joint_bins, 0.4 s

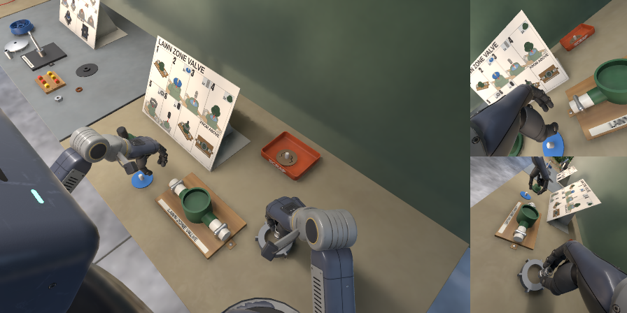R joints 70 30 -74 122 51 -92 -21, 381 -146 133, 0 0 -100, 63 78 0, 14, tips 15 31 125, 21 61 126, 4 60 126, -13 54 122, -28 56 109. L joints 85 39 -85 113 43 -72 -1, 449 264 100, 4 -1 -100, -96 29 -4, 30, tips 15 -24 124, 23 -70 125, 6 -69 125, -10 -40 66, -22 -39 59. Torso joints 645. Base. Camera 57 -209 831, 56 28 -78, 41 -91 -4

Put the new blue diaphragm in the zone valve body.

128 128 128 128 128 128 128 1 128 128 128 128 128 128 128 128 128 128 128 128 128 128 128 153 131 128 98 151 142 88 81 128 128 128 128 128 128 128 128 128 128 128 128 128 128 128 128 128 128 128
